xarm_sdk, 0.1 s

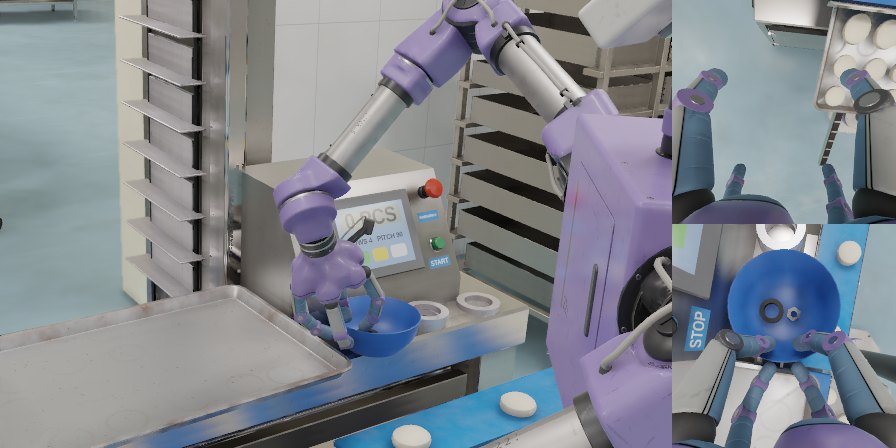R 382 -532 59, -26 -31 -91, -13 95 -29, 41, tips 0 -30 179, 30 0 179, 0 30 179, -30 0 179. L 736 258 12, 0 0 -100, 0 -100 0, 195, tips 0 110 179, 110 0 179, 0 -110 179, -110 0 179. Camera 301 935 766, 7 -94 -33, -99 -9 5
right.set_servo_cartesian([382.4, -531.7, 58.6, -162.5, -16.7, -177.6])
right.set_gripper_position(178)
right.move_thumb(0.0, -30.3, 178.5)
right.move_index(30.2, 0.0, 178.7)
right.move_middle(0.0, 30.3, 178.7)
right.move_ring(-30.3, 0.0, 178.7)
left.set_servo_cartesian([736.3, 258.1, 12.2, -180.0, 0.0, 0.0])
left.set_gripper_position(850)
left.move_thumb(0.0, 109.8, 178.8)
left.move_index(109.9, 0.0, 178.8)
left.move_middle(0.0, -109.9, 178.8)
left.move_ring(-109.9, 0.0, 178.8)

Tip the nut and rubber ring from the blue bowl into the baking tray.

right.set_servo_cartesian([381.2, -533.3, 51.6, -162.4, -16.5, -177.6])
right.set_gripper_position(182)
right.move_thumb(0.0, -30.3, 178.4)
right.move_index(30.7, 0.0, 178.5)
right.move_middle(0.0, 30.7, 178.5)
right.move_ring(-30.7, 0.0, 178.5)
left.set_servo_cartesian([736.2, 258.2, 12.2, -180.0, 0.0, 0.0])
